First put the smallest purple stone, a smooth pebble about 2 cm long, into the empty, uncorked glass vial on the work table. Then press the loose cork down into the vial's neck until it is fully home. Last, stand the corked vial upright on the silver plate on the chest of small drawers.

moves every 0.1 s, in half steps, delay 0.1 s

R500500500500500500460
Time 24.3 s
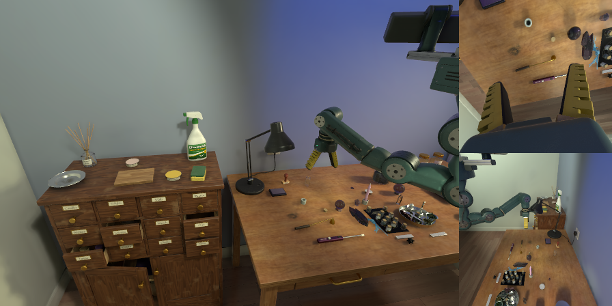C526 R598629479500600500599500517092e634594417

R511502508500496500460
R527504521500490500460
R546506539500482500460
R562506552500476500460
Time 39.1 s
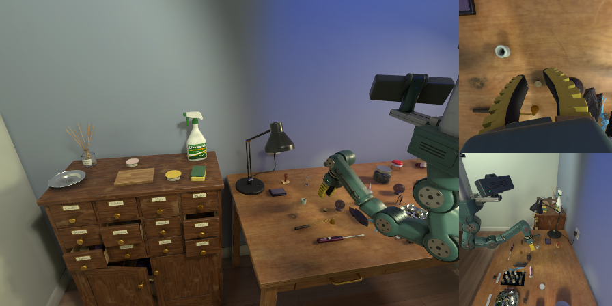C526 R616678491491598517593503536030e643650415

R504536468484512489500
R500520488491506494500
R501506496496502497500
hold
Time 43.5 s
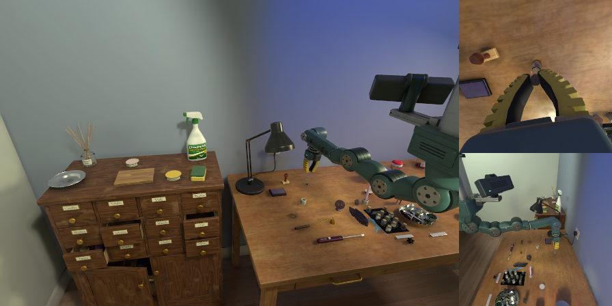C526 R611671546497600509596500527012e626612466

hold
R500520500
R500536500
R500538498
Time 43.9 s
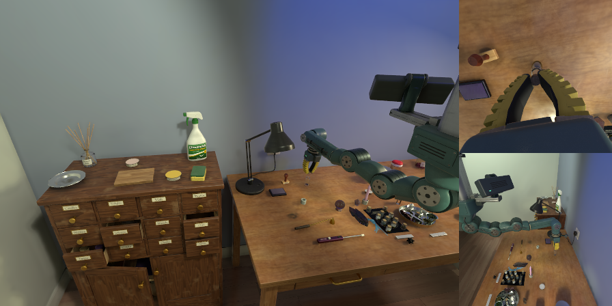C526 R611675546497599510596500528012e626614466

R500526500
R500518500
R500514500
R500508500
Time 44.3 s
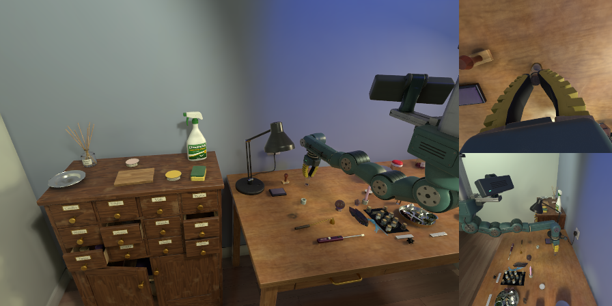C526 R611680545497599510596500528012e626616466

hold
hold
R500500500500500500512
hold
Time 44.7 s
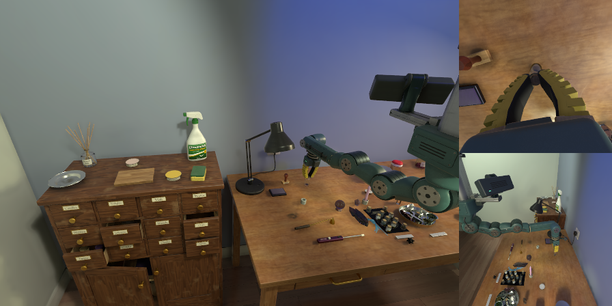C526 R611680546497599510596500528012e626617466

hold
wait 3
R500498500
R500488500
R500478500
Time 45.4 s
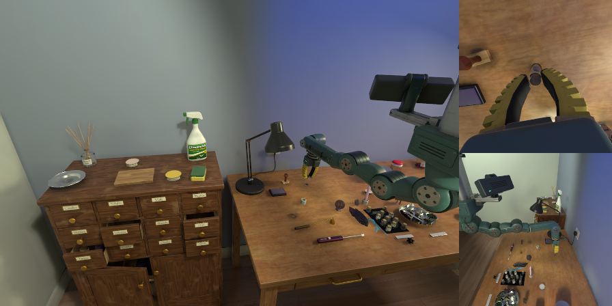C526 R611680545497599510596500528023e626616466

R500484500
hold
hold
hold
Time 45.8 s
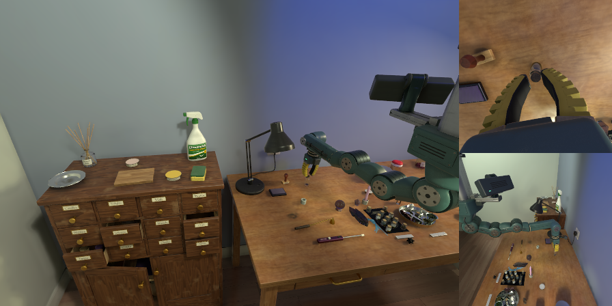C526 R611677545497599510596500528023e626616466

R498500502500500500477
R497498504
R499498504502500500500
R499500506
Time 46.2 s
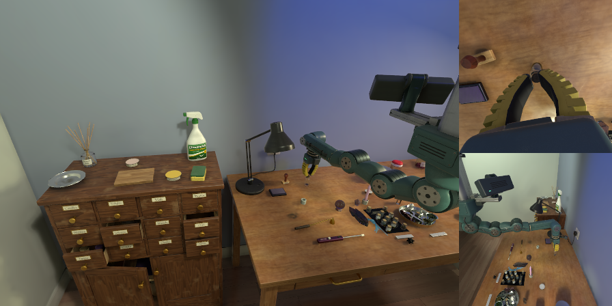C526 R610677546497599510596500528001e625615467

R499502504502500500500
R497504504
R500510500
R500510500
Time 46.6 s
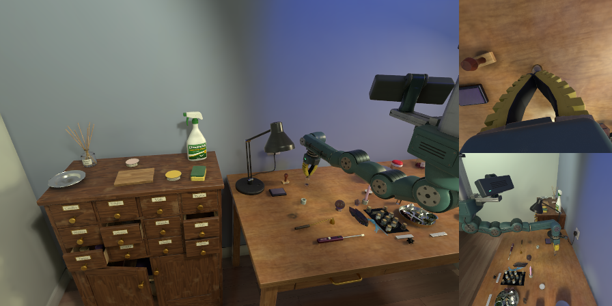C526 R610678547497599511596500527000e625615467

R500510500
R501512496
R501516494
R503520492
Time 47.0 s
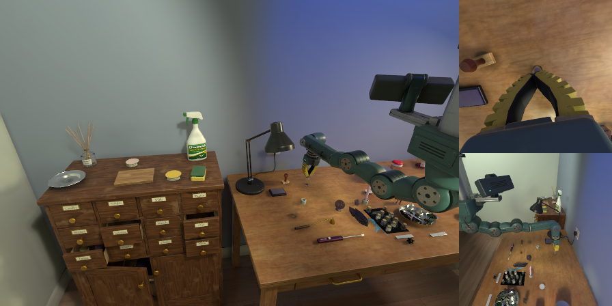C526 R610679547496599512596500527000e625616466

R503524492
R504528491
R504530489
R504534487
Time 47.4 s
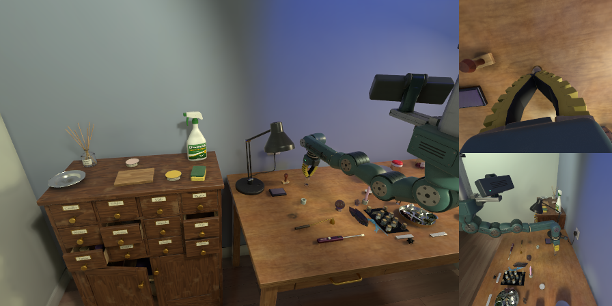C526 R610679547496599512596500528000e626617466

R504538487
R504540487
R505544485
R505548483
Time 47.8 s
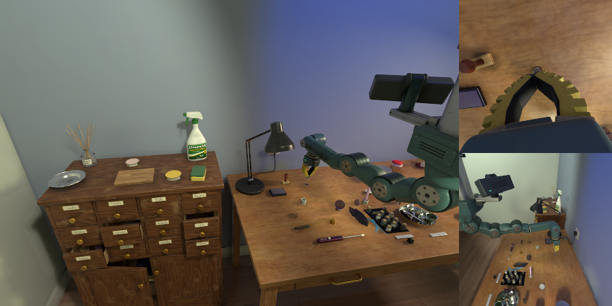C526 R610680547496599513596500527000e626618465

R506552481
R506556479
R506558479
R506560477
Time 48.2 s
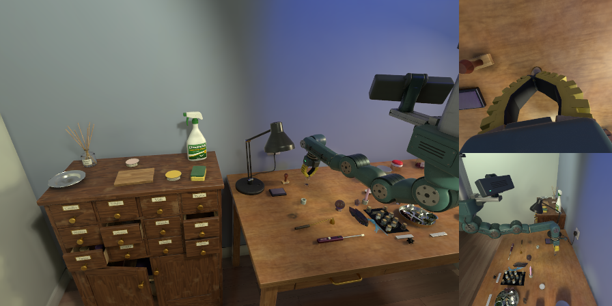C526 R610681547496599514596500527000e626620465

R507564475
R501502494498500500500
R501500492496500499500
hold
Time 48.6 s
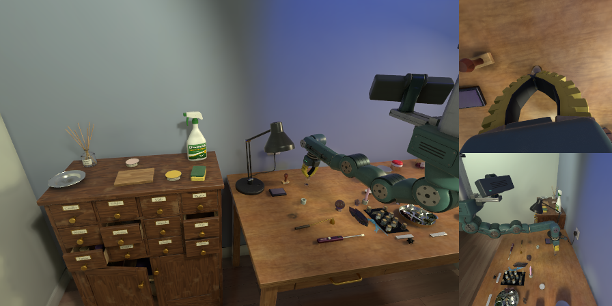C526 R610679547496599513596500527000e626618465

hold
hold
hold
R501502494496500499500
